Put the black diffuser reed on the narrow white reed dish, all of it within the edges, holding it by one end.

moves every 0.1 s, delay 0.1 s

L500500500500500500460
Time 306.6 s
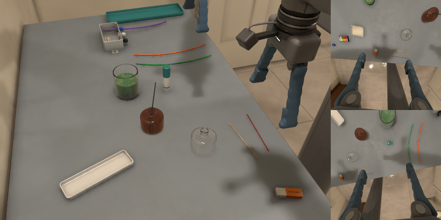C544 R520608453500600500480500598124e535560533 L553610370500600500479500598124e593550296

L496501503501498499460
L489503508503494498460
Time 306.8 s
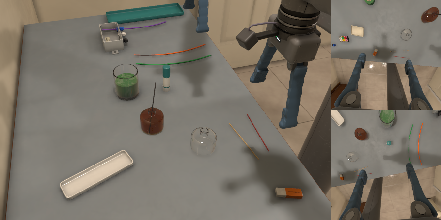C544 R520608453500600500480500598124e535560533 L553610370500600500479500598124e593550296

L480506515506489497460
L471508521508484495460
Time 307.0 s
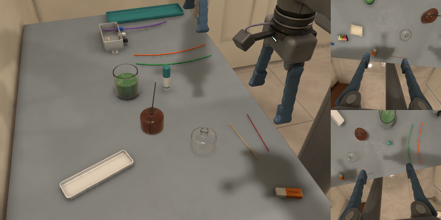C544 R520608453500600500480500598124e535560533 L551610371501600502476499597087e592550297

L465510525510481495462
L462511527511480494500
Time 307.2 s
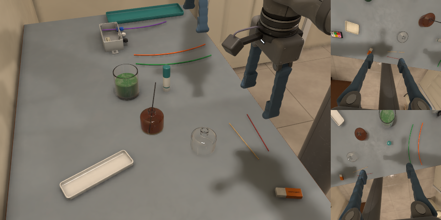C544 R520608453500600500480500598124e535560533 L546612374504600507467495594068e590553299

L461511528511479494500
L461511528511479494500
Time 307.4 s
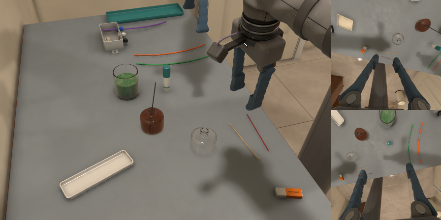C544 R520608453500600500480500598124e535560533 L540614379506599513456491590046e586556302

L461511529511478494500
L461512529512479494500
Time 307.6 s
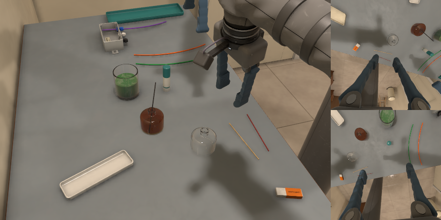C544 R520608453500600500480500598124e535560533 L534615383508598520446488583046e582560305

L461513528512478495500
L461513528512478495500
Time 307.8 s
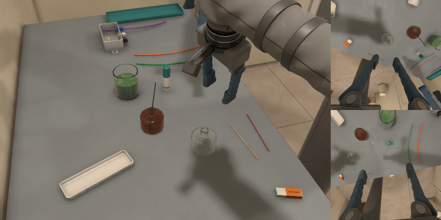C544 R520608453500600500480500598124e535560533 L528617388509596527436485575046e579564309

L461513528511478495500
L461513529511479494500e487530524
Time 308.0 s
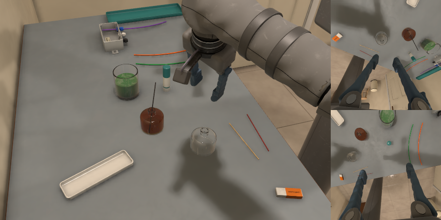C544 R520608453500600500480500598124e535560533 L521619392508594534426483565046e577568312

L461514529511479494500
L462515529511479494500
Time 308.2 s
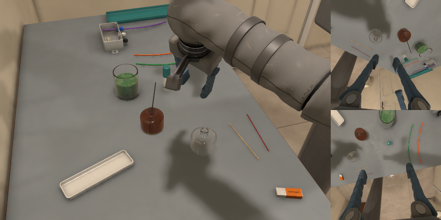C544 R520608453500600500480500598124e535560533 L515621397508591541419482555046e574572316

L462516528511478495500
L462518528511478495500
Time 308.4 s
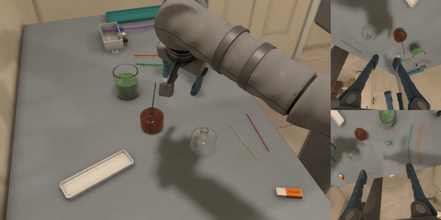C544 R520608453500600500480500598124e535560533 L509624402506588547412482545046e572577321

L463520528512478495500
L465522528512478495500
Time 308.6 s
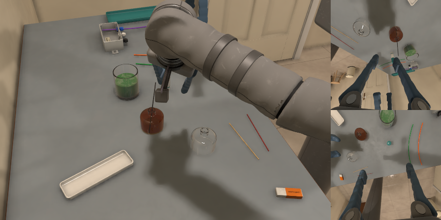C544 R520608453500600500480500598124e535560533 L503627406503585552407483532046e570581325

L470523526511480495500
L477522522509482496500
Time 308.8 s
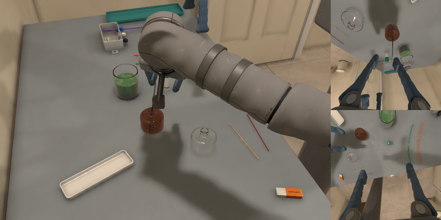C544 R520608453500600500480500598124e535560533 L497630411499581558403485520046e569586329

L484519516506487497500
L491513509504491499500
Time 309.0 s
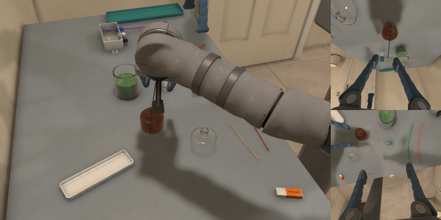C544 R520608453500600500480500598124e535560533 L494634414496578562401487510046e569590332

hold
L499503502
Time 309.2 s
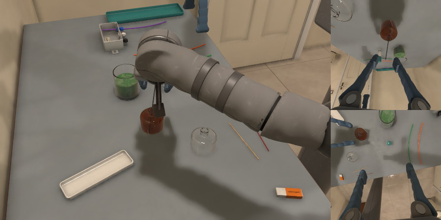C544 R520608453500600500480500598124e535560533 L492636416494577563401488505046e569592334

hold
hold
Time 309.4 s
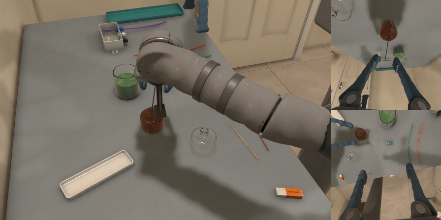C544 R520608453500600500480500598124e535560533 L492636416493577563401487504046e569593334

hold
L500505504
L499511509
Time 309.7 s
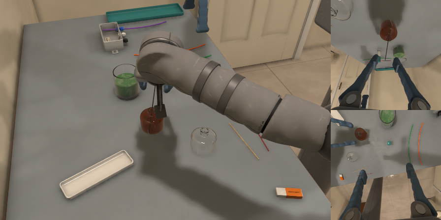C544 R520608453500600500480500598124e535560533 L492636416493577563401487504046e570594334

L499518515
L499521518
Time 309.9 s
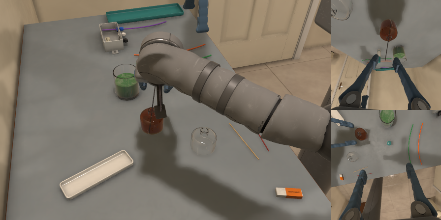C544 R520608453500600500480500598124e535560533 L492638417493577564401487504046e569594334

L499519517
L499515514
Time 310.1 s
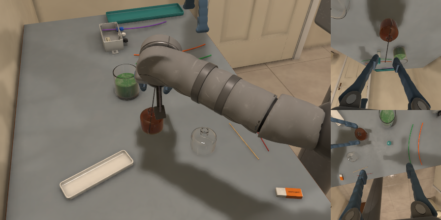C544 R520608453500600500480500598124e535560533 L492641420493577564401487504046e569596337

L499509508500500500500
hold
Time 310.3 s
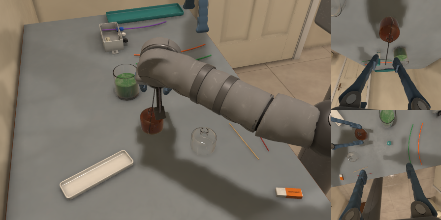C544 R520608453500600500480500598124e535560533 L492644422493577564401487504046e569597339

L500502501
hold
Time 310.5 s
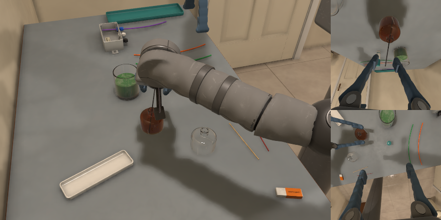C544 R520608453500600500480500598124e535560533 L492645423493577564401487504046e569597340

hold
hold
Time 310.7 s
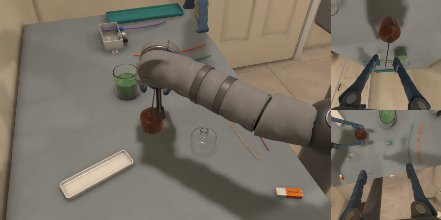C544 R520608453500600500480500598124e535560533 L492645423493577564401487504046e569598340

L500500500500500500460
L500500500500500500460
L500500500500500500460
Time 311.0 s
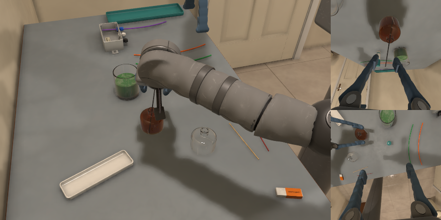C544 R520608453500600500480500598124e535560533 L492645423493577564401487504046e569598340

L500500500500500500460
L500500500500500500475
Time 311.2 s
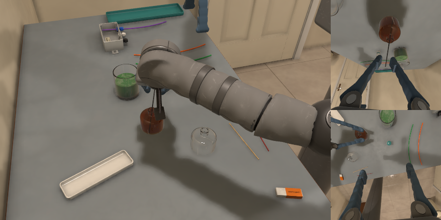C544 R520608453500600500480500598124e535560533 L492645423493577564401487504011e569598340

hold
hold
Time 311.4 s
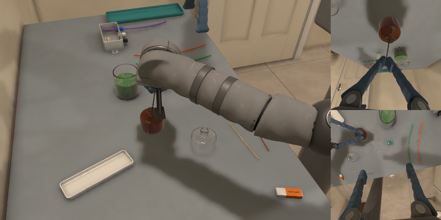C544 R520608453500600500480500598124e535560533 L492645423493577564401487504002e569598340

hold
L500495502
L502487506
L503475512
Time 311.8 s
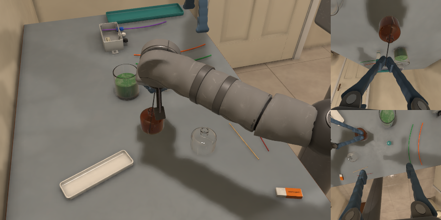C544 R520608453500600500480500598124e535560533 L492644423493577564401487504002e569598340

L505463519e494487505
L507455524
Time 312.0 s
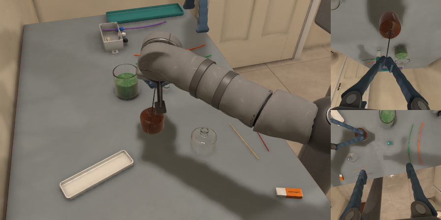C544 R520608453500600500480500598124e535560533 L492640425493577564401487504002e568596340

L508452526
L506456521500501500500
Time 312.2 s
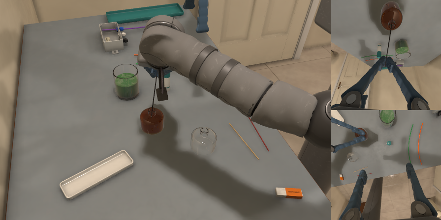C544 R520608453500600500480500598124e535560533 L493633429493577564401487504002e567594341

L502466512
L495482497496504502500
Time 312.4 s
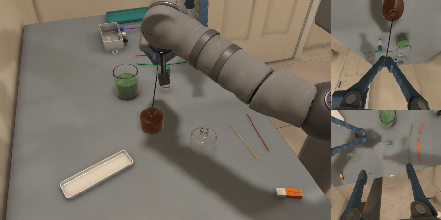C544 R520608453500600500480500598124e535560533 L494626433493577563401487505002e565590342

L488499480491507505500
L483512468486511508500
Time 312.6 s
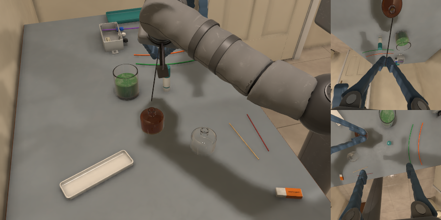C544 R520608453500600500480500598124e535560533 L493623432493578562401486507002e564587343

L480519461483513509500
L480524458481514510500
